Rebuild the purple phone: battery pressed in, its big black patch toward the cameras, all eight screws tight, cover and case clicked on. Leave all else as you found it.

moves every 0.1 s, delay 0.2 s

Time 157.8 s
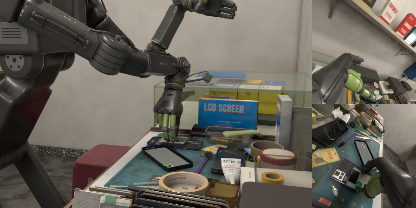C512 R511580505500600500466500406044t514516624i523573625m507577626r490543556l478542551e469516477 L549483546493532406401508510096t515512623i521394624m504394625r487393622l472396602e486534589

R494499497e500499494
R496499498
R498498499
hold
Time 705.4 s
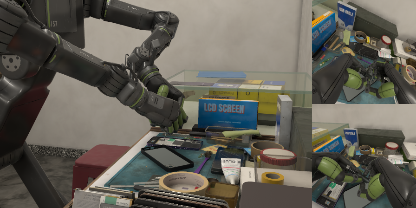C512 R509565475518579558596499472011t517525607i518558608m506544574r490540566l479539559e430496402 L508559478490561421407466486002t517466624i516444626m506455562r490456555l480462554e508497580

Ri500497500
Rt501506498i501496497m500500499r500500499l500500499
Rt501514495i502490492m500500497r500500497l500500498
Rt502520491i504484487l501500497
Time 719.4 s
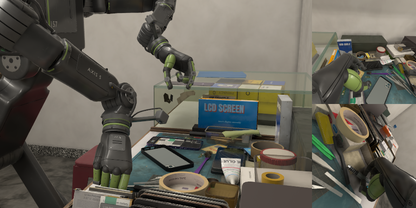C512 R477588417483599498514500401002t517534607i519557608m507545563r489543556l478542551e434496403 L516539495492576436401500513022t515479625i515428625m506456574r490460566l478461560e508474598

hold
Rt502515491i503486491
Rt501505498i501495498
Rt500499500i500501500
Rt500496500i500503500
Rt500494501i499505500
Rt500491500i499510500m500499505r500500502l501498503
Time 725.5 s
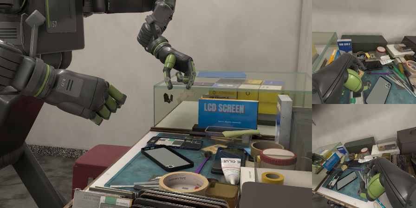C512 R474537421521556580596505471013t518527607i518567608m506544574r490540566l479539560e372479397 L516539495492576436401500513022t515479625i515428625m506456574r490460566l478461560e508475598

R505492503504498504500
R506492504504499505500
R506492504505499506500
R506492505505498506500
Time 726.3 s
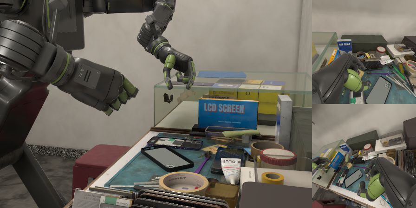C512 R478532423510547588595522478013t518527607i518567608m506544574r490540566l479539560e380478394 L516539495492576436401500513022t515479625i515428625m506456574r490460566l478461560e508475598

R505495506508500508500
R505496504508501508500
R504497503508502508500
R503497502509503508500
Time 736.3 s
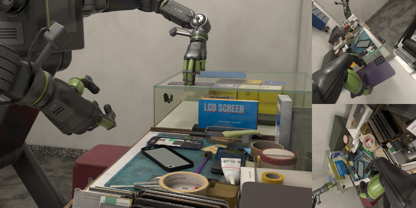C512 R474532410530500596555582483013t518527607i518567608m506544574r490540566l479539560e377501399 L531545558500600499529500596065t515492624i524415625m507409625r490460566l478461560e491470628

Li500506500
Lt501495500
Li500505500
Lt501500500i500505500
Lt501484499i499508500m500509500r500500499l501500499
Lt503468493i498516498m499517498r500500497l501500497
Lt504454485i498523495m499523496
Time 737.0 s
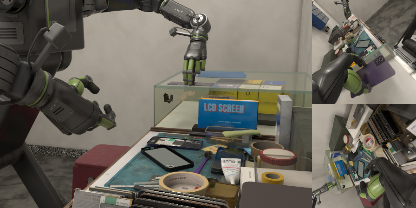C512 R474532410530500596555582483013t518527607i518567608m506544574r490540566l479539560e377501399 L531545558500600500529500596059t515488624i524419625m507409625r490460566l478461560e491470628

Lr500500497l501500497
Lr500500497
Lr500500497l501500498
Lr500500497l500500498
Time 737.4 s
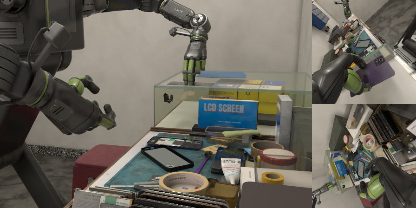C512 R474532410530500596555582483013t518527607i518567608m506544574r490540566l479539560e377501399 L531545558500600500529500596054t513485624i524419625m506415625r490460562l479461556e491470628

hold
Lr500499497l500500498
hold
hold
L499502502r499499499l500499499
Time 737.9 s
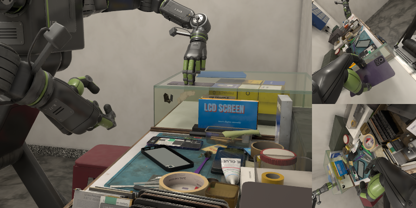C512 R474532410530500596555582483013t518527607i518567608m506544574r490540566l479539560e377501399 L531545558500600500529500596053t513485624i524419625m506415625r490460559l479461553e491470628

L499500502
L499497502
L499494502r500499499l500499499
L499490502
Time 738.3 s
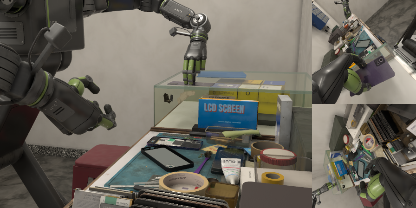C512 R474532410530500596555582483013t518527607i518567608m506544574r490540566l479539560e377501399 L531544558500600500529500596053t511485624i525419625m507415625r490459557l479460552e491469628

L499487501
R499499501 L499484500
L499483500
L499485501
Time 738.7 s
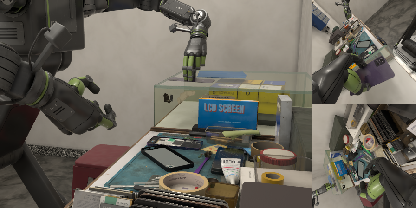C512 R474532410530500596555582483013t518527607i518567608m506544574r490540566l479539560e377501399 L531540558500600500530500596053t511484624i525419625m507415625r490458556l478459551e490468629

L499487501e499493500
L499492501
hold
hold
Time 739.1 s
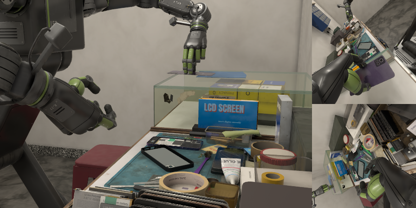C512 R474532410530500596555582483013t518527607i518567608m506544574r490540566l479539560e377501399 L531534558500600500530500596053t511484624i525419625m507415625r490458556l478459551e489465630

hold
L498499496500505500500
L496499489500513500500
L493500480500523500500
L491500473500532500500
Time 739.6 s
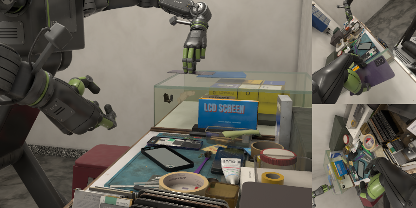C512 R474532411530500596555582483013t518527607i518567608m506544574r490540566l479539560e377501399 L530534557500600500535500594053t511484624i525419625m507415625r490458556l478459551e492465627

L490500469500538501500
L489500468500540500500
L489500468500540500500
L489500468500540500500e520500446
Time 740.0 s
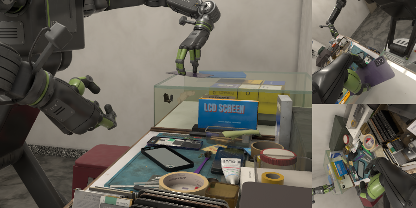C512 R474532410530500596555582483013t518527607i518567608m506544574r490540566l479539560e377501399 L527535545500600500575500566053t511484624i525419625m507415625r490458556l478459551e503466610

L489500468500540500500e516500444
L489501469500539500500e512502444
L490506470500540500500e508506444
L491512473500540500500e504508446
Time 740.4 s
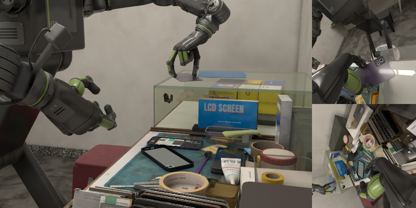C512 R474533410530500596555582483013t518527607i518567608m506544574r490540566l479539560e376501399 L523535533500600500598500520053t511484624i525419625m507415625r490458556l478459551e509466593

L491518476500540500500
L492521479500540500500
L493523480500540500500
L493523480499540499500
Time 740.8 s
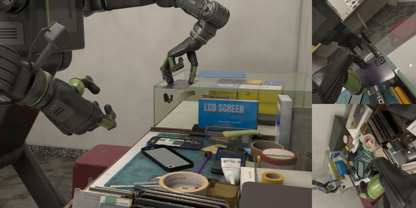C512 R474533410530500596555582483013t518527607i518567608m506544574r490540566l479539560e376501399 L519542519500600501589501454053t511484624i525419625m507415625r490458556l478459551e510471565

L493523480499540499500
L492525481500540500500
L493529485500539500500
L494533491500538500500e494525487
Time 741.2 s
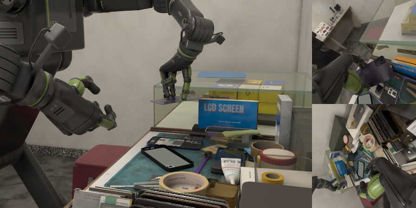C512 R474533410530500596555582483013t518527607i518567608m506544574r490540566l479539560e376501399 L516551511500600500554500416053t511484624i525419625m507415625r490458556l478459551e508474553

L494536497500535500500e496530495
L494538501499532500500e497528500
L496529502499524499500e497521501
L497520502500516500500e497516500
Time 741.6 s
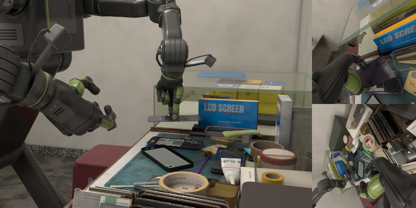C512 R474532410530500596555582483013t518527607i518567608m506544574r490540566l479539560e376500399 L513567506500600501494501400053t511484624i525419625m507415625r490458556l478459551e505486546

L499508501500508500500
L499502501
hold
hold
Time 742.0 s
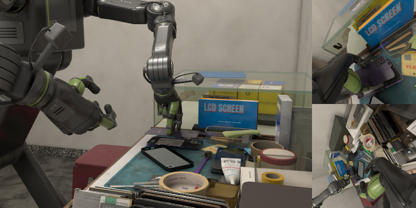C512 R474533410530500596555582483013t518527607i518567608m506544574r490540566l479539560e377500399 L513575506500600500473500404053t511484624i525419625m507415625r490458556l478459551e504490547

hold
hold
L500499502
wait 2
L500499501
hold
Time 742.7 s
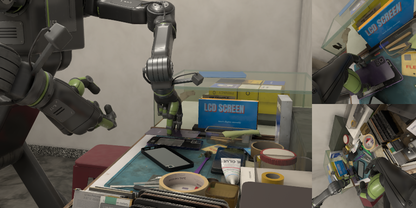C512 R474532410530500596555582483013t518527607i518567608m506544574r490540566l479539560e377500399 L513575507500600500473500404053t511484624i525419625m507415625r490458556l478459551e504490547

Lt508460487i497522496m499517496r500499499l500499500
Lt507467491i497518497m499513497
Lt506472493i498516498m499511498
Lt506475495i498514498m499509499
Lt505478496i498513499m499507499
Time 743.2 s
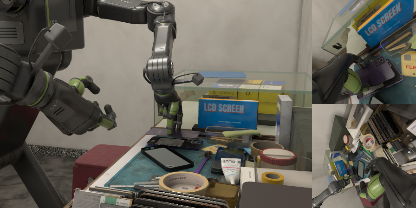C512 R474532410530500596555582483013t518527607i518567608m506544574r490540566l479539560e377500399 L513575507500600500473500404053t511484624i525419625m507415625r490457556l478458551e504490547

Lt505480496i498512498
Lt504481497i499512499m500506499
Lt504482497i499511499
Lt503483497m500505499
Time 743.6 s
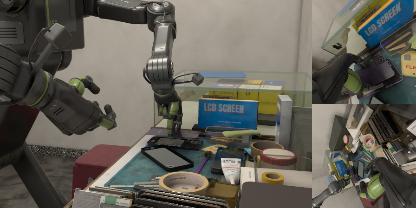C512 R474532410530500596555582483013t518527607i518567608m506544574r490540566l479539560e377500399 L513575507500600500473500404054t512485624i524418626m506414625r490457556l478458551e504490547

hold
Lt503484498
hold
L500501499i499511499
L501504497499501500500m500504500e498510499
L502508495500502500500e495517497
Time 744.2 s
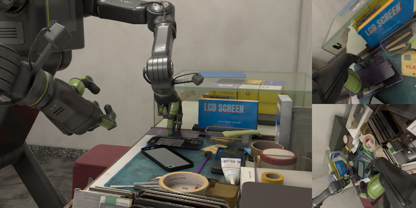C512 R474532410530500596555582483013t518527607i518567608m506544574r490540566l479539560e377500399 L513575506500600500474500404054t513485624i524418626m506414625r490457556l478458551e504491547

L502511494500502500500t503485498e493520496
L501509495e494515496
L500508499e496512498
L500505501e497509500
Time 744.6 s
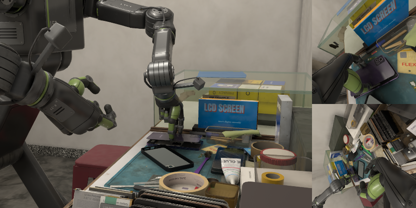C512 R474532410530500596555582483013t518527607i518567608m506544574r490540566l479539560e376501399 L514579504500600500471500404054t513485624i524418626m507414625r490457556l478458551e502498546

Le498507501
L499501501
hold
hold
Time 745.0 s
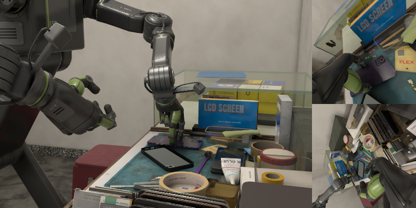C512 R474532410530500596555582483013t518527607i518567608m506544574r490540566l479539560e376501399 L514581503500600500471500404054t513485624i524418626m507414625r490457556l478458551e501500546

hold
hold
hold
hold
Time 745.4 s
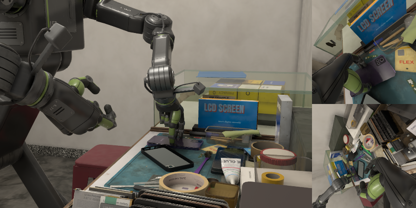C512 R474532410530500596555582483013t518527607i518567608m506544574r490540566l479539560e377501399 L514581503500600500471500404054t513485624i524418626m507414625r490457556l478458551e501500546

hold
hold
hold
hold
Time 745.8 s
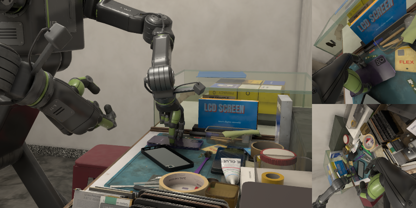C512 R474532410530500596555582483013t518527607i518567608m506544574r490540566l479539560e377501399 L514581503500600500471500404054t513485624i524418626m507414625r490457556l478458551e501500546

hold
hold
hold
hold
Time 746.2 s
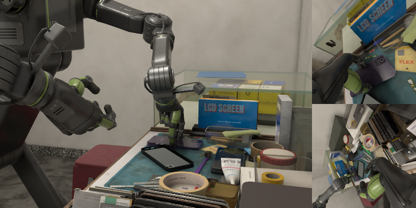C512 R474532410530500596555582483013t518527607i518567608m506544574r490540566l479539560e377501399 L514581503500600500471500404054t513485624i524418626m507414625r490457556l478458551e501500546

hold
L499499501
L499497501e499504502
L499497501500499499500
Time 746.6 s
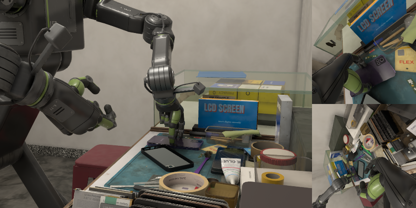C512 R474532410530500596555582483013t518527607i518567608m506544574r490540566l479539560e377501399 L514581503500600500471500404054t513485624i524418626m507414625r490457556l478458551e501500546

hold
L499499501500499500500
L499500501
hold
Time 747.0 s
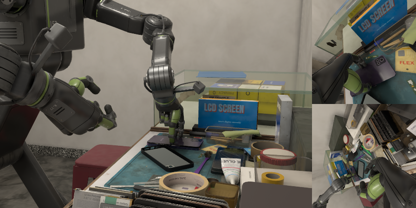C512 R474533410530500596555582483013t518527607i518567608m506544574r490540566l479539560e377501399 L514580503501600500472500404054t513485624i524418626m507414625r490457556l478458551e501501547

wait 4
L499499501
hold
hold
L498499500500499500500
Le498505500
hold
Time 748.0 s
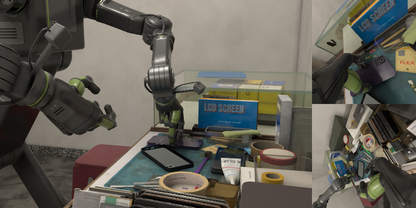C512 R474532410530500596555582483013t518527607i518567608m506544574r490540566l479539560e376501399 L514581503500600500473500404054t513485624i524418626m507414625r490457556l478458551e501502547

L499500501
hold
hold
Li499510499
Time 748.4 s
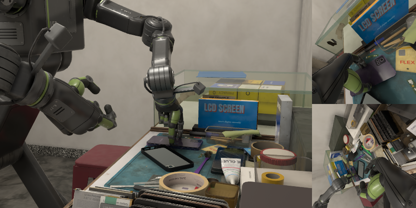C512 R474532410530500596555582483013t518527607i518567608m506544574r490540566l479539560e376501399 L513581503500600500474500404054t514485624i524418626m507414625r490457556l478458551e501503547

Lt502491499i499506499m500502499r500501502l500501501
Lt502503500i499498500m500498500r500502506l501502505
Lt501511500i499493500m500496500r500502509
Lt501513500i499492500m500496500
Lt500513500r500501504l500500502
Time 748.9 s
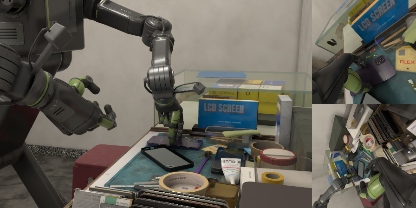C512 R474533410530500596555582483013t518527607i518567608m506544574r490540566l479539560e376501399 L513581503500600500473500404055t515485624i524417626m507413625r490459560l478460554e501503547

Lt500505500r500500502l500500502
Lt500501500
Lt500498500l500500502
hold
hold
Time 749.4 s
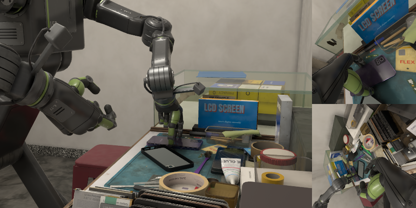C512 R474532410530500596555582483013t518527607i518567608m506544574r490540566l479539560e376501399 L513581503500600500474500404072t515497625i523410625m507410625r490460566l479461559e501503547

Ll501501501
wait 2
L500498501
L500496501
L499493501
L499492502
L500491502
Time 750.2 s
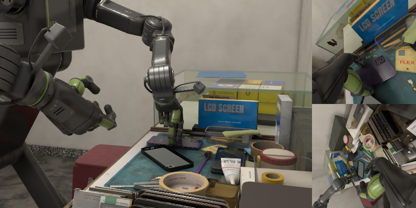C512 R474533410530500596555582483013t518527607i518567608m506544574r490540566l479539560e376501399 L513580503500600500473500404072t515497625i523410625m507410625r490460566l479461560e501502547

L500493501
L499495501
L499497501
hold
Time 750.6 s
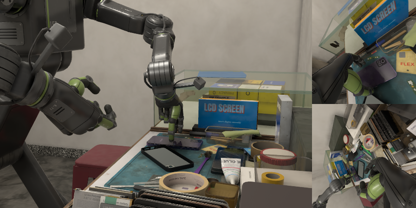C512 R474532410530500596555582483013t518527607i518567608m506544574r490540566l479539560e376501399 L513577503500600500473500404072t515497625i523410625m507410625r490460566l479461560e502501548

hold
Lt500495500i500505500m500506500
Lt500489500i500511500m500512500
Lt500489500i500511500m500512500
Lt500490500i500511500m500512500
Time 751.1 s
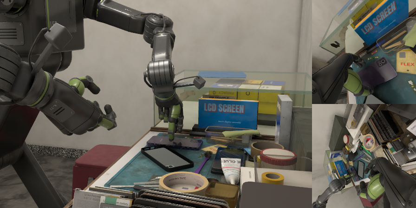C512 R474532410530500596555582483013t518527607i518567608m506544574r490540566l479539560e376501399 L513577503500600500474500404062t515492625i523415626m507416625r490460566l479461560e502501548

Lt500490500i500512500m500511500
Lt500491500i500507500m500505500
Lt500496500i500506500m500504500
Lt500496500
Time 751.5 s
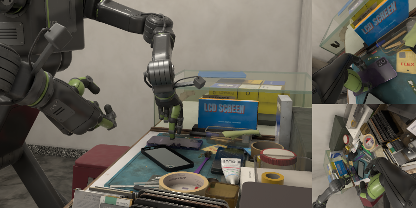C512 R474532410530500596555582483013t518527607i518567608m506544574r490540566l479539560e376501399 L513577503500600500474500404035t515479625i523429626m507429625r490460566l479461560e502501548

Lt500498500
Lt501492498i500504499m499504499r500500499l500500499
Lt500498500i501500500m500501500r499500500l500500501
Lr500500501l500500501
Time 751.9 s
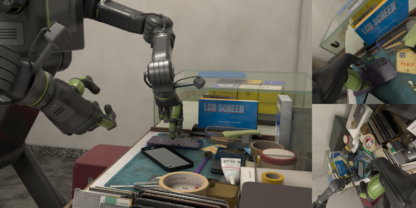C512 R474532410530500596555582483013t518527607i518567608m506544574r490540566l479539560e376501399 L513577503500600500474500404030t515476625i523432626m507431625r490460566l479461559e502501548

Li500498500r500500501
Lm500499500
Ll500500499
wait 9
L499500501
L499501501
L499503501
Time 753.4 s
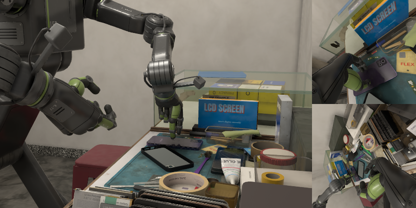C512 R474532410530500596555582483013t518527607i518567608m506544574r490540566l479539560e376501399 L513577503500600500474500404028t515475625i524432625m506432625r490460567l478461559e502501548

L500505501
L500507502
L499507502
L499505501
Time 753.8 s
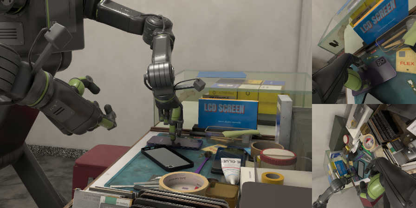C512 R474532410530500596555582483013t518527607i518567608m506544574r490540566l479539560e376501399 L514579503500600500474500404028t515475625i524432625m506432625r490460567l479461559e501502547

L499503501
hold
Lt500501500
hold
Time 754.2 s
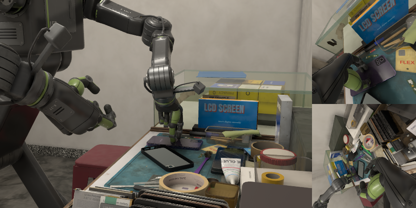C512 R474532410530500596555582483013t518527607i518567608m506544574r490540566l479539560e376501399 L513581503500600500474500404027t515474624i524432625m506432625r490460567l479461559e501503547

hold
L499504501t500502500
L499506501e495510499
L499507501500500500500e495512500
L499508502t500501500e496509500
L499509502t501494499i500503499m500503499r500500498e496508498
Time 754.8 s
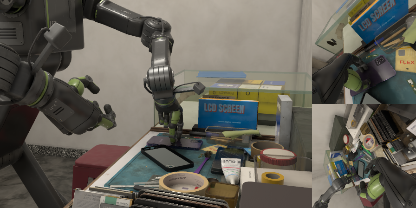C512 R474532410530500596555582483013t518527607i518567608m506544574r490540566l479539560e377501399 L513581503500600500474500404028t515474624i524431625m506432625r490460567l478461559e500504547

L499510501t501488498i500505499m500505499r500500497l501500497
Lt502484496i499508498m500507498r500500497
Lr500500497
Lt501490497i499507499r500500497l501499497
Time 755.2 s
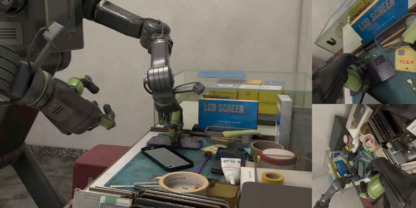C512 R474532410530500596555582483013t518527607i518567608m506544574r490540566l479539560e377501399 L513581502501600499474500404024t514472623i524431625m506435624r490460564l479461558e500506548

Lt500502501i500502501m500499501r500500497
Lt499515504i501496502m500493503r500499503l500500503
L497508499i501495503m500492503l499499504
L497511500t499514504i501494503m500492503l500500503
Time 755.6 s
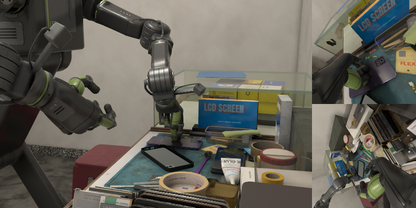C512 R474532411530500596555582483013t518527607i518567608m506544574r490540566l479539560e377501399 L514581504502600501474501403009t516461621i523436623m506438623r490460561l479460555e500506547

L498513501t498514503i501494502m500492502r500500502l500500502e495511500
Lt498514503i502493502m500493502l500501501
L498514501t498516503m500493502r500501501
Lt498518503i502492502m500493503
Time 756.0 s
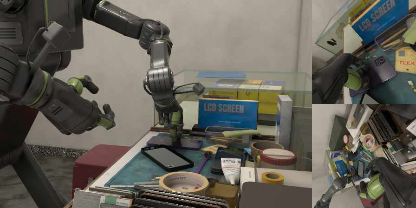C512 R474532410530500596555582483013t518527607i518567608m506544574r490540566l479539560e377501399 L514581503502600501474501403017t516466622i523435624m506434624r490459566l479460559e499506547

Lt497519503i502491502
Lt497520503m500493503
Lt497521503i502490503m500493503
Lt498521502
